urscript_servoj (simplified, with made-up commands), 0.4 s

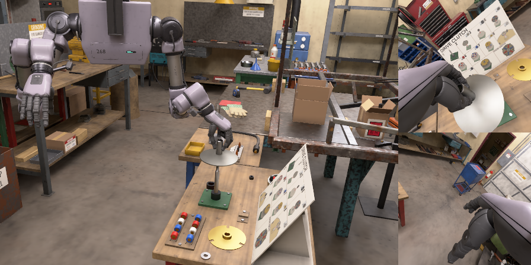R joints 24 16 127 -163 112 -169, 476 -198 399, 0 0 -100, 100 0 0, 96, tips 15 -12 123, 26 105 124, 5 106 125, -16 106 122, -40 102 103. L joints -5 8 120 -27 -100 62, 374 395 240, 0 0 -100, -36 -93 0, 16, tips 15 -31 124, 22 -63 125, 5 -62 125, -12 -43 56, -28 -40 51. Torso joints 620. Base. Camera 1601 122 778, -92 14 -36, 14 99 4
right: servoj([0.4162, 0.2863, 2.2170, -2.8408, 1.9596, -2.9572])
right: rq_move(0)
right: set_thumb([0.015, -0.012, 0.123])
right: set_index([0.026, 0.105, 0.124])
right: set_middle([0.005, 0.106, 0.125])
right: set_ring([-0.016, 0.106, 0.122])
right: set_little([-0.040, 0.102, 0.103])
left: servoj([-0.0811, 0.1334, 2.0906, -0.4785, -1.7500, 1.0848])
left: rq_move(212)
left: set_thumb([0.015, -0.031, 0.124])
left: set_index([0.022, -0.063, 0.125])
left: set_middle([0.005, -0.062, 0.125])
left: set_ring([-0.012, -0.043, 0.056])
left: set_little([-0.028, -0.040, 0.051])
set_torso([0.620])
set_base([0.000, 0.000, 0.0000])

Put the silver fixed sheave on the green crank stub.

right: servoj([0.4167, 0.2855, 2.2151, -2.8406, 1.9583, -2.9571])
left: servoj([-0.0838, 0.1260, 2.0540, -0.4800, -1.7081, 1.0931])
left: rq_move(251)
left: set_thumb([0.019, -0.059, 0.113])
left: set_index([0.021, -0.049, 0.120])
left: set_middle([0.005, -0.049, 0.119])
left: set_ring([-0.012, -0.042, 0.056])
left: set_little([-0.027, -0.039, 0.051])
set_base([0.000, 0.000, -0.0004])
